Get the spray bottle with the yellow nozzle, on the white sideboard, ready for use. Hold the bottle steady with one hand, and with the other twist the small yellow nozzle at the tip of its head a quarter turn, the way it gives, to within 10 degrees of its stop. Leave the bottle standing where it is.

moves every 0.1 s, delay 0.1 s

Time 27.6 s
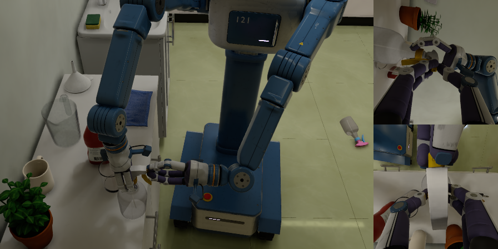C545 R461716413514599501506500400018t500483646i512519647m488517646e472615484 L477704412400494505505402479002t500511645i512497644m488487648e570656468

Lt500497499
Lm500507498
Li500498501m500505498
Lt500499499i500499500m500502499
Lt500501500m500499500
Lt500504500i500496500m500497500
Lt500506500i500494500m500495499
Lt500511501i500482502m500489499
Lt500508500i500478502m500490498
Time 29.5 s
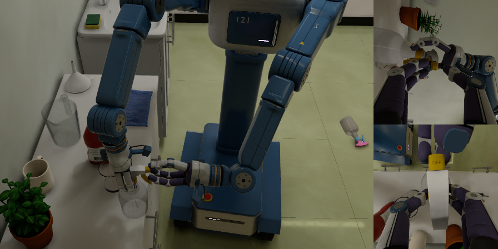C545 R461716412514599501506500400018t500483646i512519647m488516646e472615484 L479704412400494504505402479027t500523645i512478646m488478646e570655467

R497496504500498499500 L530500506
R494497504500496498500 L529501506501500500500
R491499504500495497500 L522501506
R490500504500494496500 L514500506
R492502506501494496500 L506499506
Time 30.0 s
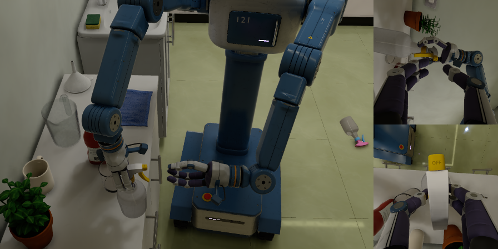C545 R460715413516599502511500401018t500483646i512519647m488516646e470616484 L491704411400493504506402479027t500523645i512479646m488478646e575648464

R494502506501495497500
R497503507501497499500
R500503507
R501503507
hold
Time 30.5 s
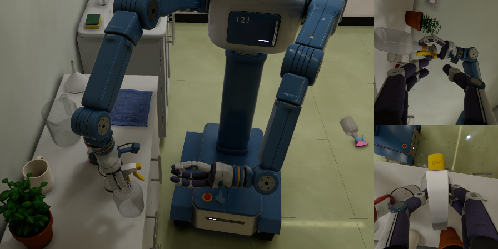C545 R456716413521598504519500402018t500483646i512519647m488516646e468620483 L494705412400494504505402479027t500523645i512479646m488478646e576648464

hold
hold
hold
L500498504
L500498503
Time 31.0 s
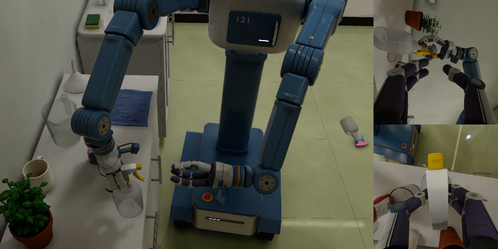C545 R456717413520598504519500402018t500483646i512519647m488516646e468621483 L494705412400494504505402479027t500523645i512479646m488478646e576648464

hold
hold
hold
R503502508
R505502508
R505502507m500493498
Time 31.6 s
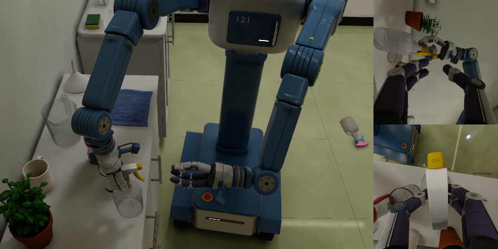C545 R456717413520598504519500402018t500483646i512519647m488516646e468620483 L494705411400494504505402479027t500523645i512479646m488478646e576649464

R505502507
hold
Rt500510497i500490497m500495499
Rt500503499i500497499m500498500
Rt500499500i500501500m500501500
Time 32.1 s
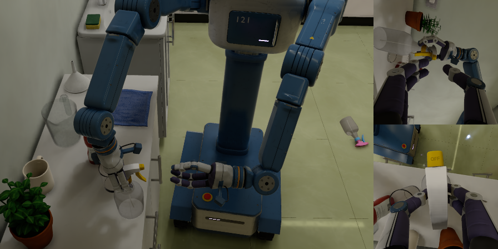C545 R457717413520598504519500402018t500483646i512519647m488516646e469620483 L494705411400494504505402479027t500523645i512479646m488478646e576649464

Rt500497500i500503500m500503500
Rt500495500i500505500m500505500
Rt500488499i500511499m500513500
Ri500509499m500511500
Rt500493500i500505500m500507501
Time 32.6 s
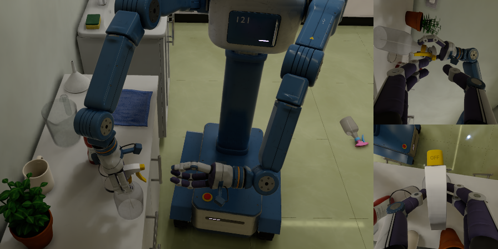C545 R457717413520598504519500402029t500477646i512524647m488521646e469620483 L494705411400494504505402479027t500523645i512479646m488478646e576649464

Rt500498500
Ri500499500
Rt500494500i500506500m500507500
R501497506500500500500t500488500i500512500m500513500
R501492506500500502500
R501480505499500505500t500492500
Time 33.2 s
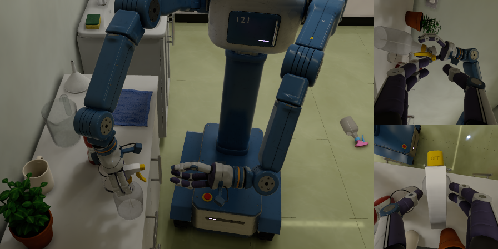C545 R457716413520598504519500402056t500463646i512536647m488536647e469620483 L493705411400494504505402479027t500523645i512479646m488478646e576649464

R502471505499500507500
R502463504498500508500
R501461505498501509500
R500462504499501509500
R500466503499500508500
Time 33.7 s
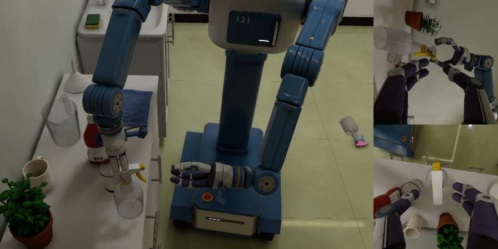C545 R458700413507600500519499402067t500458646i512541647m488541647e472607488 L494705411400493504506402479027t500523645i512479646m488478646e576649464

R500476503499500505500
R500485503500500503500
hold
hold
hold
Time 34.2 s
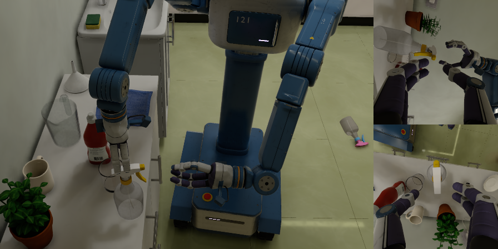C545 R457691413500600500519500402067t500458646i512541647m488541647e476600491 L494705411400494504505402479027t500523645i512479646m488478646e576649464

hold
hold
hold
hold
R500499503
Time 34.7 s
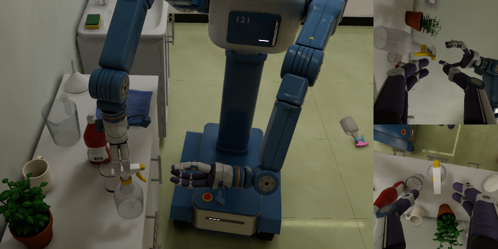C545 R457691413500600500519500402067t500458646i512541647m488541647e476600491 L494705411400494504505402479027t500523645i512479646m488478646e576649464

hold
hold
hold
hold
hold
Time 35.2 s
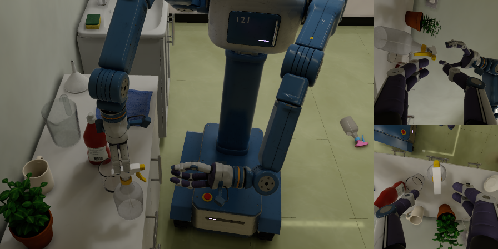C545 R457692413500600500519500402067t500458646i512541647m488541647e476600491 L494705411400494504505402479027t500523645i512479646m488478646e576649464

done
